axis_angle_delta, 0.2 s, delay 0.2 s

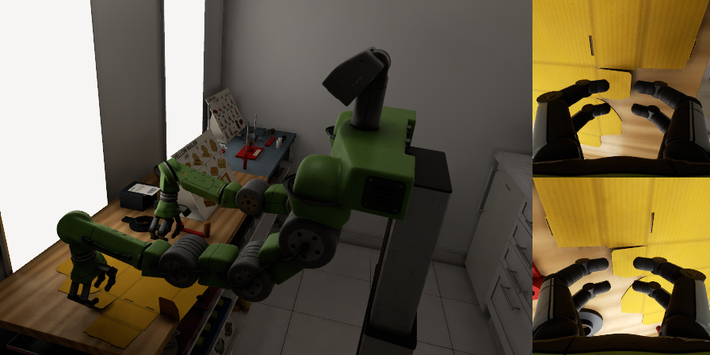R 658 -160 44, 1 18 -98, 3 98 18, 30, tips 18 -23 131, 18 23 131, -18 23 131, -18 -23 131. L 668 171 46, 0 -18 -98, 3 98 -18, 30, tips 18 23 130, 18 -23 131, -18 -23 130, -18 23 130. Base. Camera -26 885 848, 27 -87 -40, -94 -33 8

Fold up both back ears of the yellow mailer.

right position: 0.2 0.2 -3.8; thumb: 0.0 0.0 0.0; index: 0.0 0.0 0.0; middle: 0.0 0.0 0.0; ring: 0.0 0.0 0.0
left position: 0.2 0.0 -3.9; gripper: 3.0; thumb: 0.0 0.0 0.0; index: 0.0 0.0 0.0; middle: 0.0 0.0 0.0; ring: 0.0 -0.1 0.0
